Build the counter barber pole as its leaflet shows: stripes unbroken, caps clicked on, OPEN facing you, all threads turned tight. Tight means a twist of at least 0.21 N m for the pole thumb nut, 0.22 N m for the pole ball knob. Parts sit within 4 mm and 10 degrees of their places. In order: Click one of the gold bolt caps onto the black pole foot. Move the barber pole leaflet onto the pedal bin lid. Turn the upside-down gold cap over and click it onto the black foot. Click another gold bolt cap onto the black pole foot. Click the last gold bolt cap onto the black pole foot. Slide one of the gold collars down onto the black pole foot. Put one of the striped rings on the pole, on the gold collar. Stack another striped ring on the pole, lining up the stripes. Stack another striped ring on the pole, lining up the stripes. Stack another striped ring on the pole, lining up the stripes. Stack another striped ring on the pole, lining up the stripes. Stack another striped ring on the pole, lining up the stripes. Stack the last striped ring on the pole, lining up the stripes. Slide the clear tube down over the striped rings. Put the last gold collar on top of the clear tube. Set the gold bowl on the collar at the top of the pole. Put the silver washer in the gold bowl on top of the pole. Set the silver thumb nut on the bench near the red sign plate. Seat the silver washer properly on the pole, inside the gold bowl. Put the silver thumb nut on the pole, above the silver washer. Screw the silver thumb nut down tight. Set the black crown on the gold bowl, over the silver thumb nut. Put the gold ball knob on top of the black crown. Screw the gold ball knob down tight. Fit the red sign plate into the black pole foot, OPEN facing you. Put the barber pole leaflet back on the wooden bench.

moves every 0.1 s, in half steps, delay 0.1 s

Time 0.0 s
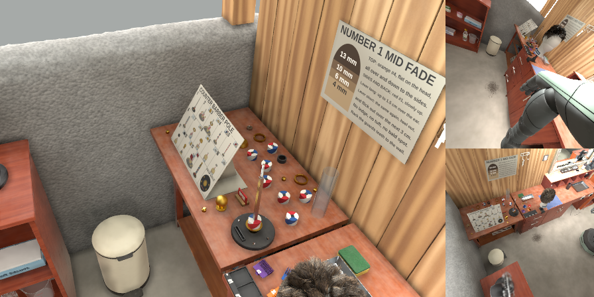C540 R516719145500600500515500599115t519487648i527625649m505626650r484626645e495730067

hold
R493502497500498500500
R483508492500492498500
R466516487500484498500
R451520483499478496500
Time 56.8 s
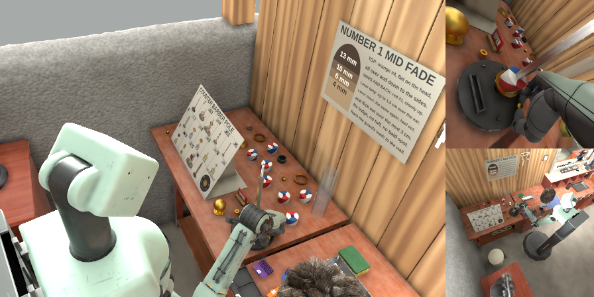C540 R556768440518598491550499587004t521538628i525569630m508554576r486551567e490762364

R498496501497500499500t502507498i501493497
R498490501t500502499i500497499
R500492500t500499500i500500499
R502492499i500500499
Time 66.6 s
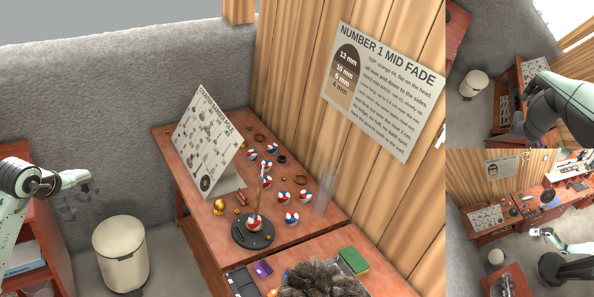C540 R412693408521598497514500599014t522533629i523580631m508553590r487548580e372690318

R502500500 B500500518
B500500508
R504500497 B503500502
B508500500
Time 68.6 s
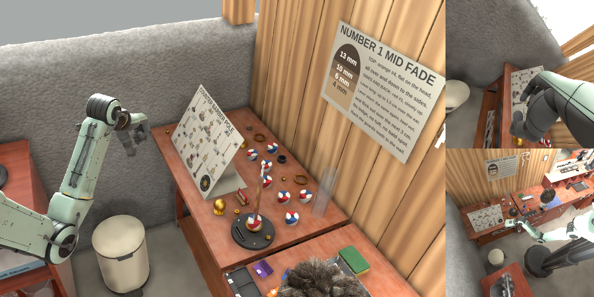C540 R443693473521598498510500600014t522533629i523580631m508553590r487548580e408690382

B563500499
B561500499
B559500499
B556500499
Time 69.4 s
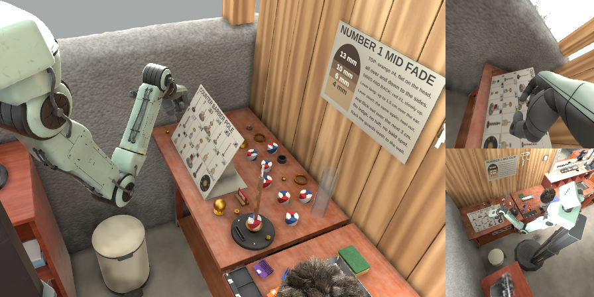C540 R472693519521598498510500599014t522533629i523580631m508553590r487548580e437690430

B535500500
B529500500
B523500500
B517500500
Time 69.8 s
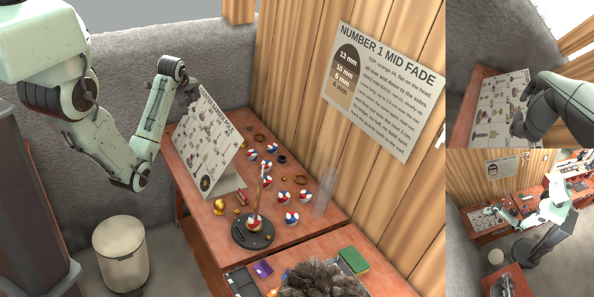C540 R479693531521598498510500599014t522533629i523580631m508553590r487548580e443690439

B511500500
B505500500
hold
hold
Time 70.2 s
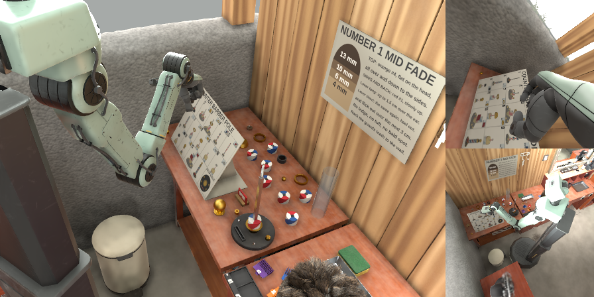C540 R482693535521598498510500599014t522533629i523580631m508553590r487548580e445690444

E495502
E474507
E443515
E412523
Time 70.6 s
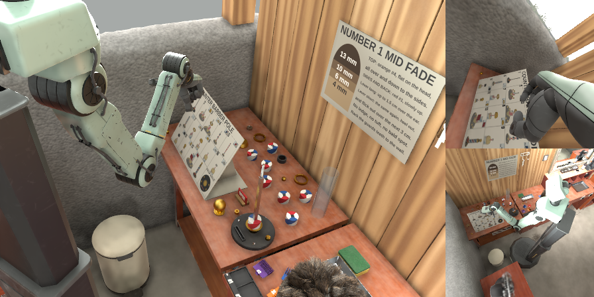C540 R482693535521598498510500599014t522533629i523580631m508553590r487548580e445690444

E396528
E399527
E422521
hold
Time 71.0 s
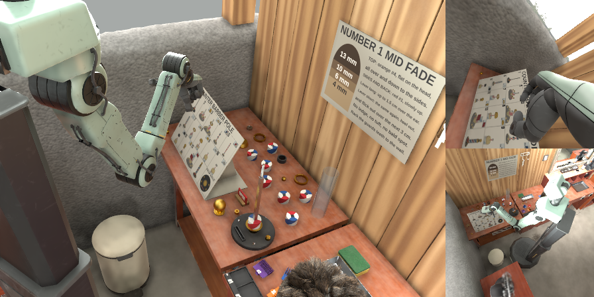C540 R482693535521598498510500599014t522533629i523580631m508553590r487548580e445690444

hold
hold
hold
hold
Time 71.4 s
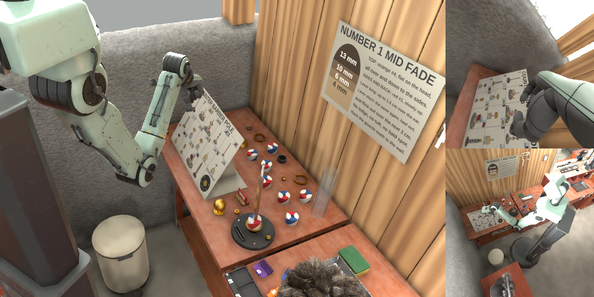C540 R482693535521598498510500599014t522533629i523580631m508553590r487548580e445690444

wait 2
Ri500501501
Rt501494508i499508510m499500509
Rt500480518i501524519m498511535
Rt501468519i505536516m499543554
Rt499467510i505533506m501562544
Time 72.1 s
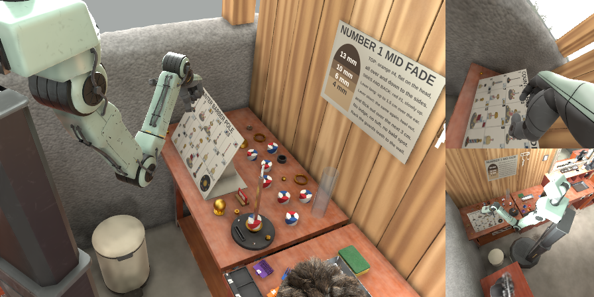C540 R482693535521598498510500599028t523525639i522592643m507553605r487548580e445690444

Rt498476501i507518500m502552521
Rt497488498i504507499m501529503
Rt498494499m500516501
Rt499497499
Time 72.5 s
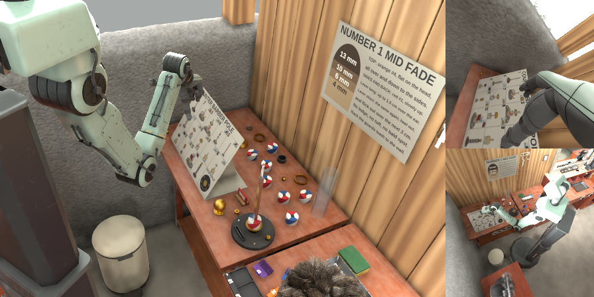C540 R482693535521598498510500599113t520489648i530625649m508619649r487548580e445690444

Rt500504501i500497501m500497501
R506498503497506503500t500508501i500493501m500490500
R512496508496514507500t500511501i500491501m500489500
R522492515494522511500t500511500i500490500m500490500
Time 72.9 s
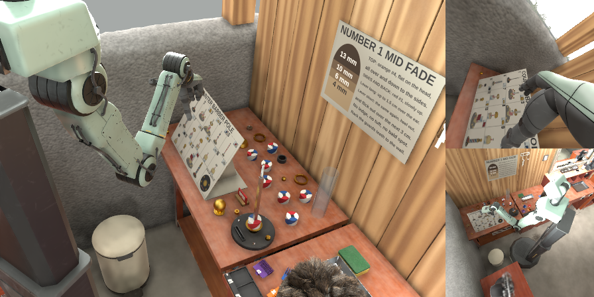C540 R482693535519598496514501599104t520494649i530619651m508617650r487548580e446689446

R530490521491530517500t500511500i501491500m500490500
R542488527491540522500t499511500i501490500m500490500
R547486530489550527500t499511500i500490500m500490500
R549488529490552531500t500510500i500490500m500490500
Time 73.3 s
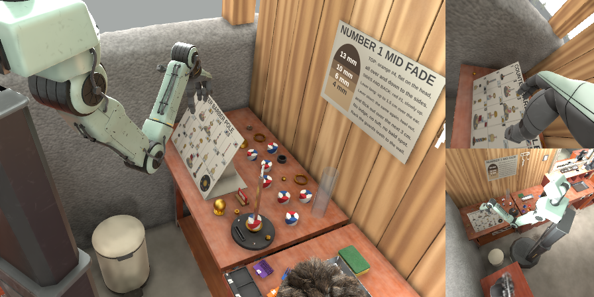C540 R488691539506599488534510594081t520507649i531608650m508606650r487548580e451683454

R549490526495552532500t500503500i500491500m500495500
R547496524499550534500t500502500i500497500m500496500
R546498520502550534500t500499500i500501500m501499500
R546506517506548533500t500504499i500499499m500496499r500500499
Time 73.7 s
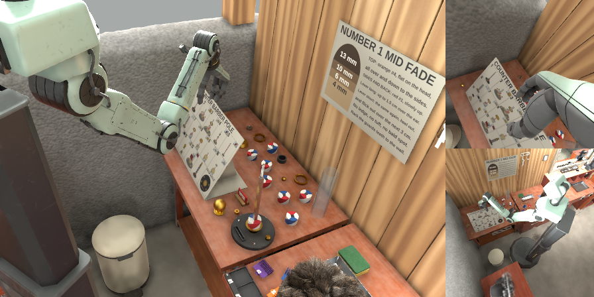C540 R497689545474596486563528573063t519514649i531597650m508597650r487548580e462673465

R545512516510546531500t500501500m500499500r499500500
R546520512513546532500t500503500m500499500
R545526507516542529500t500500501i500499500m500501500
R538528503515536522500t501500500r501500500
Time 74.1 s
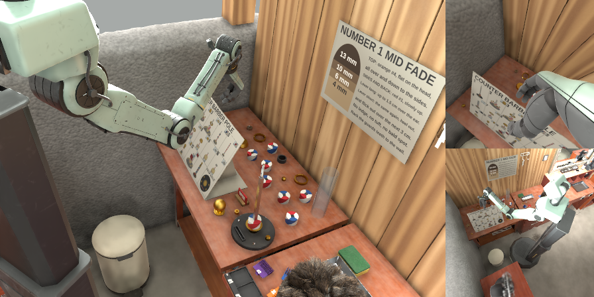C540 R506691549449586505576543549060t519517649i531596650m508595650r486548580e471669464

R531526501512528516500t500499500
R523520501511520512500
R514514500508512506500
R507510499504506502500
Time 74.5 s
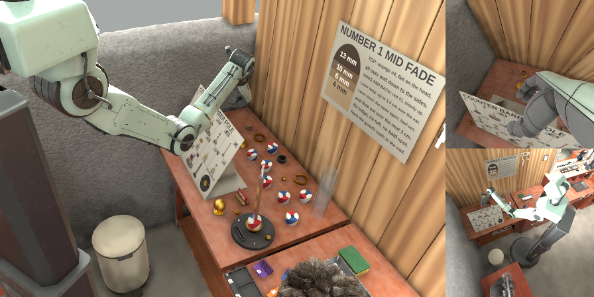C540 R513696551440576525579550537060t520517649i531596650m508595650r487548580e474671459

hold
hold
R499498501
hold
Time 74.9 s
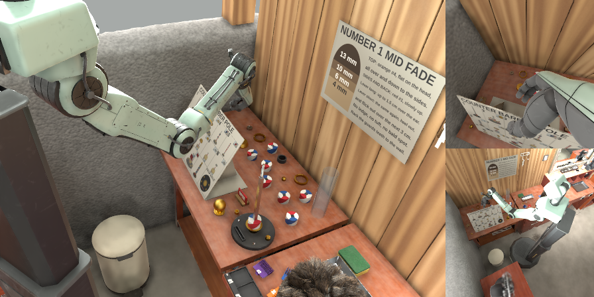C540 R514698551440575528579550535060t520516649i531596650m508595650r487548580e473672458

hold
R493512496
R488526492
R481536491
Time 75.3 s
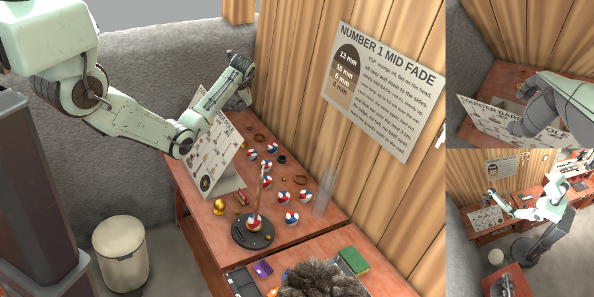C540 R513700550440575528579550535060t520516649i531596650m508595650r487548580e472674457

R479540489
R482534492
R486526494
R493512496
